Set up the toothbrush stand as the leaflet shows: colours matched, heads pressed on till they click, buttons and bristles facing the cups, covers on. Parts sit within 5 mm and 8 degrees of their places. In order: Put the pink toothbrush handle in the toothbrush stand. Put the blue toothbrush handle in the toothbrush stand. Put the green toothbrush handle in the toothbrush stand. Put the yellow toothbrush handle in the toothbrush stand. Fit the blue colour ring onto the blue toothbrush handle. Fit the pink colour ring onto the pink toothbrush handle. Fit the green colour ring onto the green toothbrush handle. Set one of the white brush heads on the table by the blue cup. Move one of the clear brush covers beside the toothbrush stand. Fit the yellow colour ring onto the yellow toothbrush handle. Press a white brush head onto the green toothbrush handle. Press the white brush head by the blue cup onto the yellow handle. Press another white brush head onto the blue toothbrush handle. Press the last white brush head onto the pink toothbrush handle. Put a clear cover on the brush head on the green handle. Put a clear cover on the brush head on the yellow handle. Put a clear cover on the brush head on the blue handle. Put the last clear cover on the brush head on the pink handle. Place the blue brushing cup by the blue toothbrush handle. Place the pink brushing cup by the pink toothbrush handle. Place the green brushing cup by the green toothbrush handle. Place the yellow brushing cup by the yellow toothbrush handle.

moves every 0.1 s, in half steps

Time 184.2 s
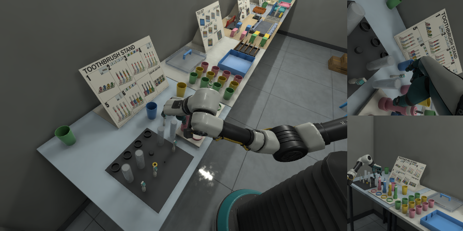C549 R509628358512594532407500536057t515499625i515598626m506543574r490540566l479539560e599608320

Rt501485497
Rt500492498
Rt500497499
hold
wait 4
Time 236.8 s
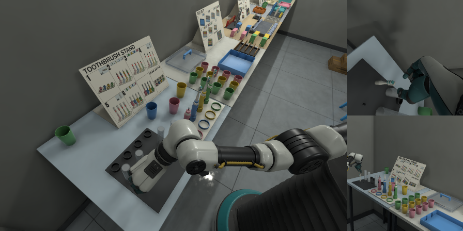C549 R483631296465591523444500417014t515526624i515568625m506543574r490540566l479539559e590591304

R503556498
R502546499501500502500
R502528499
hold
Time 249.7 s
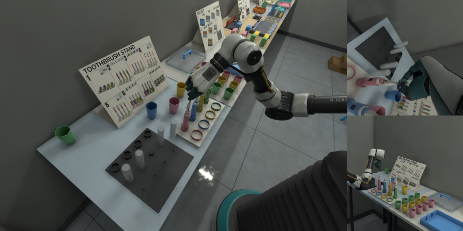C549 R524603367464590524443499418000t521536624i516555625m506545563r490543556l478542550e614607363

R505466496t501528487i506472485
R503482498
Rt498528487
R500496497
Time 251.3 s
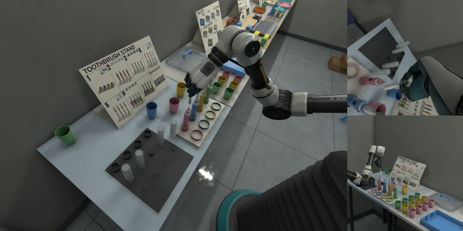C549 R523600367471592525443505418000t512535623i516554625m506545563r490543556l478542550e607602360

R506496498484500509500t504520493i504479490
R508496501478500511500t505517494i503481492
R510498500479500513500t505516495i503483493
R507496500486500508500t504515495i501485493
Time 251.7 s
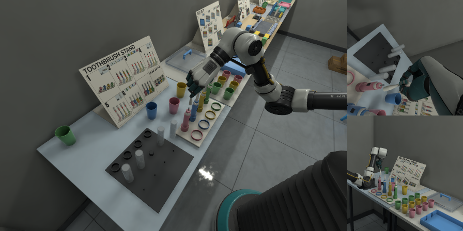C549 R524600367465593514443491418000t513534624i518554625m506545563r490543556l478542550e614603367

Rt505514496i500486494
Rt505514496i502487495
Ri502488495
Rt503513496
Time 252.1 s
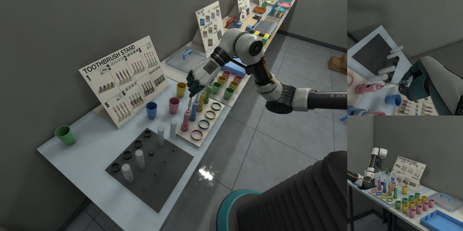C549 R524600367465593512443489418001t515534624i516555625m506545563r490543556l478542550e615603369

hold
Ri502488496
hold
hold
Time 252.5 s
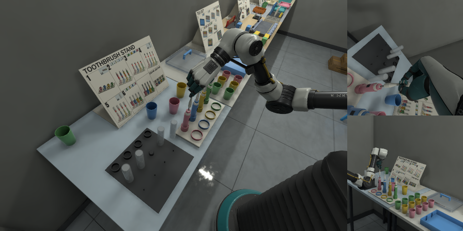C549 R524600367465593512443489418001t515534624i516555626m506545563r490543556l478542550e616603369

R499498496504506499500
R498500494508510497500
R498500494508510497500
R501500494
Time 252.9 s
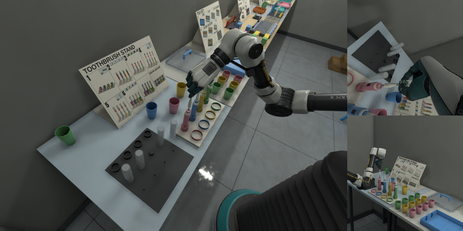C549 R524601367467593517439493421001t515534624i516555626m506545563r490543556l478542550e614604366

R502502496
R503502498
R502502499
R502502499
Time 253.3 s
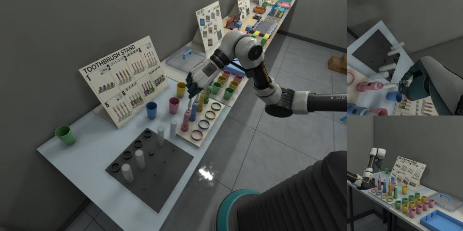C549 R524602367467593518439493421001t515534624i516555626m506545563r490543556l478542550e614605365

R500504497
R502506496
hold
hold
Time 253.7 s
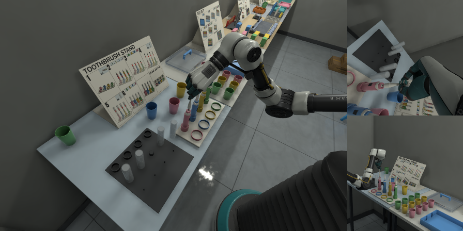C549 R524603367467593518439493421001t515534624i516555626m506545563r490543556l478542550e615605365

hold
Rt502515495i502485494l500500501
R502502499498500501500t503524491i504477489r500500501
R502506499497500502500t504527489i505474487
R502510499t504528488i506473486
R502510499i505473486r500501499
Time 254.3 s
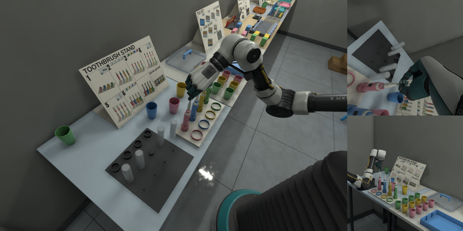C549 R524604367466593516439491421000t515535624i516555625m506545563r490543557l478542551e616606366

R502510499
hold
hold
hold
R502502499t505529487i506471485
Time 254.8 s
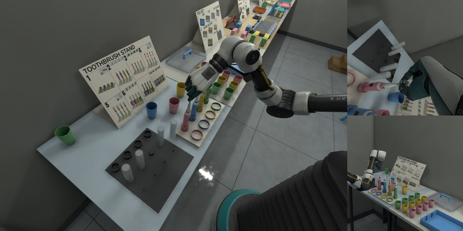C549 R524605367466593516439491421000t515535624i516555625m506545563r490544556l478542551e616606366

R502506499500496500500
R502512499i506471484l501500499
R502516499500496500500
R503516498
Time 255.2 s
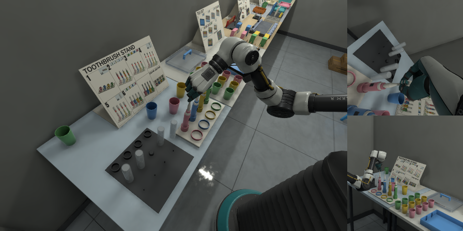C549 R524607367465592515441491420000t514535624i516555625m506545563r490543556l478542551e617606366

R502514499
R502510499
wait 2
R502502499
R502496499t505523491i504477490
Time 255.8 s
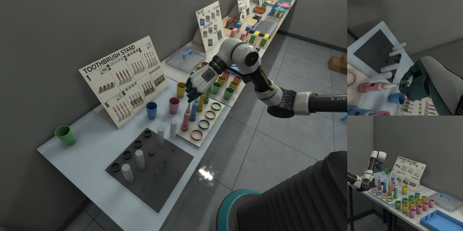C549 R524607367465592515441491420000t514535624i516555625m506545563r490543556l478542550e617607366

Rt501508498i501492498
R502496499t500499500i500501500
Rt499497500i499503499
Rt500495499i499504499
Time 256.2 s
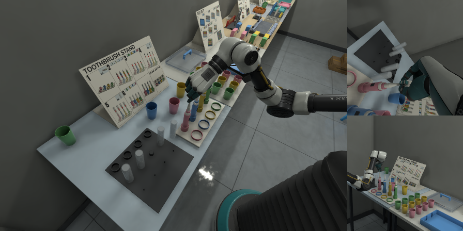C549 R524607367465593515441491420003t514533624i516557626m506545563r490543556l478542550e617606366

Rt501493500i499509499m500500502r500498504l500498504
Rt501495500m500499507l500499503
Rt501499501i500505501m500499505r500498507l501498505
R500494497t501495501i500507501r500499504l500499503
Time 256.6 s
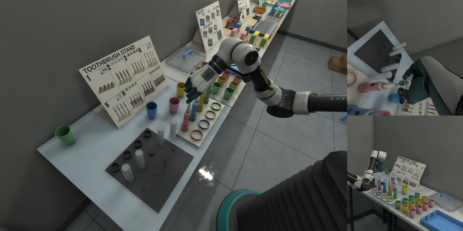C549 R524607367465593515441491420012t514527624i515566625m507544568r490541560l478540554e617607366

R500478497t501489500i500511500m500499504r500500504
R500462497r500500502l500500502
R498444494500502500500t500493500m500500505r500500502
R492442489502506499500r500500502
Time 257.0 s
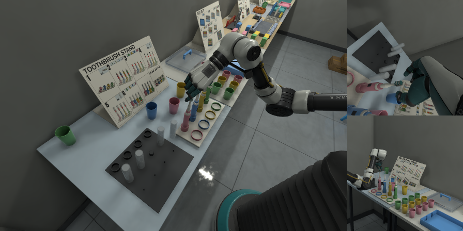C549 R524602367466593515440491420027t515517624i515576625m507543573r490541564l478540557e615604366

R468458474502514499500i500501500l500500502
R444484457502520496500r500499501
R419514440502530493500
R410532432504536492500
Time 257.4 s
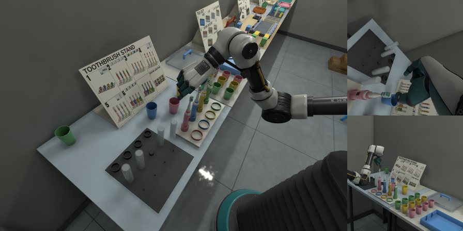C549 R517597362469593519433492426029t515516625i515577625m507543574r490540566l478539559e603602353

R412552431505540494500
R419564438505542494500
R436580450504540495500
R450590462505536496500
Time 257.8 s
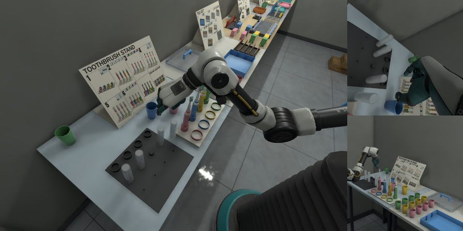C549 R499609350481594527415498448029t515516625i515577625m507543574r490540566l478540559e594600332

R471586477503526498500
R486568488503516498500
R499540496
hold
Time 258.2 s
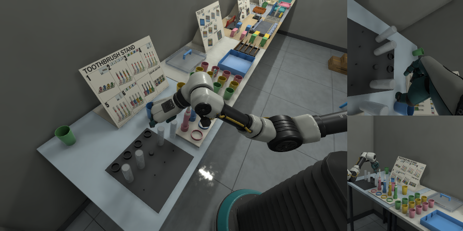C549 R495623347487594531409501459029t515516625i515577625m507543574r490540566l478540559e595602326

hold
hold
hold
R502520499
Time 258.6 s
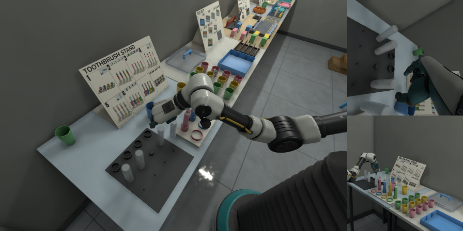C549 R496624347486594531409501459029t515516625i515577625m507543574r490540566l478540559e595603325

R502540499501502502500
R502554499
R502544499
R503528498
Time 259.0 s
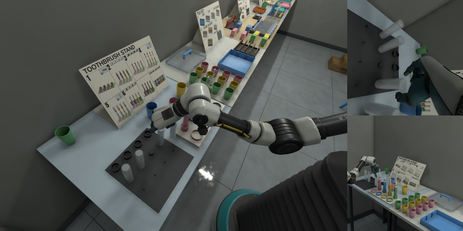C549 R495633348486594532409500460029t515516625i515577625m507543574r490540566l478540559e597605325

R503512498
hold
Rt500506500i500496500
hold
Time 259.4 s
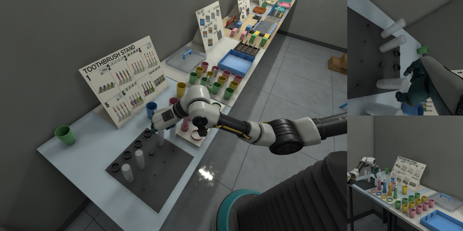C549 R496634348486594532409500460025t515519625i515575625m507543574r490540566l478540559e598606325

Rt500505500i500496500
Rt500505500i500496500
Rt500504500i500496500
Rt500505500i500496500
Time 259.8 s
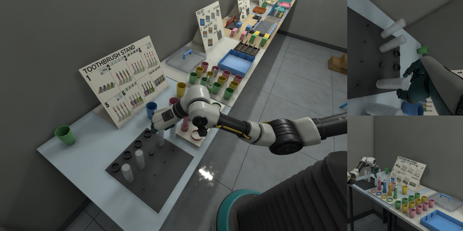C549 R495634348486594532409500460018t515524625i515571625m507543574r490540566l478540559e598606325

Rt500505500i500496500
Rt500505500i500496500
Rt500502499i500499500
Rt500506498i500494499m500500498r500500499l501500499
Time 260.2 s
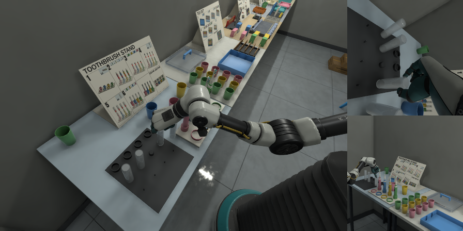C549 R495634348486594532409500460014t515527625i515569626m507543574r490540566l478540559e598606325

Rt500510497i501490497m500500497r500500497l501500497
Rm500500497
Rt501510498i502489498m500500497r500500497l501500497
Rt501511498m500500497r500500497l500500498
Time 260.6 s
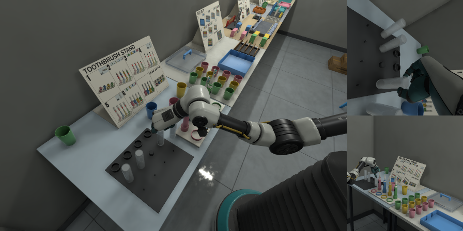C549 R495634348486594532409500460013t515528624i516568625m507543570r491540562l479540556e598606325

R503488498m500500497l500500498
R503472498t501511497i501489497m500500497r500500497l500500498
R502448499m500500497l500501498
R501424502498504501500m500500497r500501497l500501498
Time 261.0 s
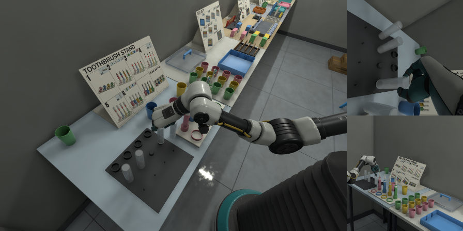C549 R496628348486594532409500460013t515528624i515568625m507543566r491540559l479540553e597605325

R506404508498508501500
R513390521500510500500m500501497r499501498l500501498
R522390536500512500500
R529396553500514500500
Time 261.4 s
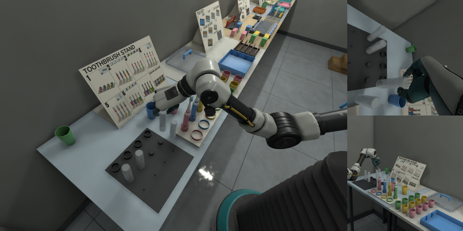C549 R497612351487594532406499465013t515528624i515568625m507544563r490541557l478541551e593600327

R536410566500514500500m500501499r500502499
R541420579500516500500
R547434587500516500500
R552444591500516500500
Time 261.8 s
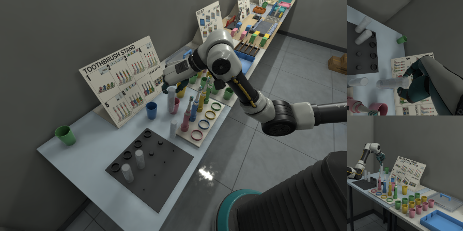C549 R506596368491594533403499476014t515528624i515568625m507545562r490542556l478541551e592596337

R555448591500516500500
R559450591500518500500
R565450589501518502500
R571452584501518502500
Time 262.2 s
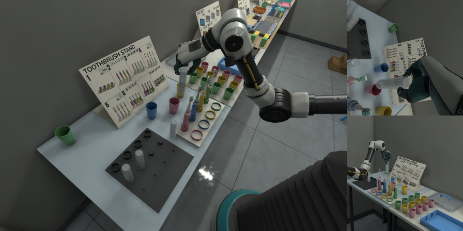C549 R517587385494594534401498487014t515528624i515568625m507545562r490542556l478541551e596594350

R578452579500518500500
R582450574500516500500
R585450569500516500500
R589452564500516500500
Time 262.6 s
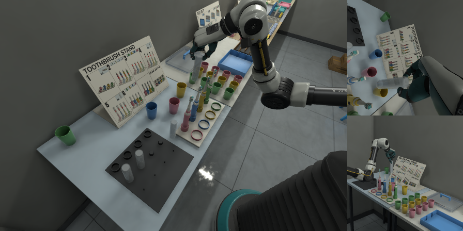C549 R532579399497594535400498497014t515528624i515568625m507545562r490542556l478541551e604593365

R593452563498516501500
R597454561498514501500
R593462559500514500500
R585474552500512500500
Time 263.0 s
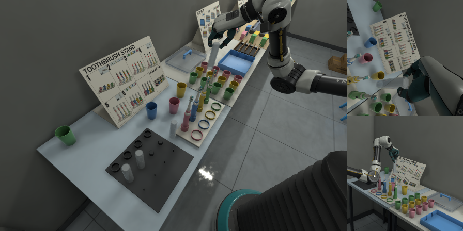C549 R547572410499594534400497506014t515528624i515568625m507545562r490542556l478541551e620588384

R570492541500510500500
R545510524
R522518509
R504512499
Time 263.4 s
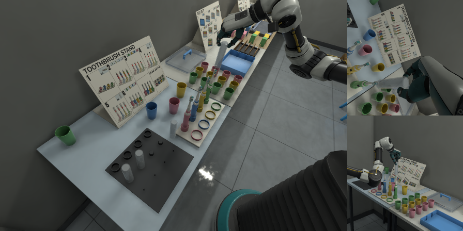C549 R557574416501594535401497510014t515528624i515568625m507545562r490542556l478541551e642578397

hold
R498498497
hold
hold
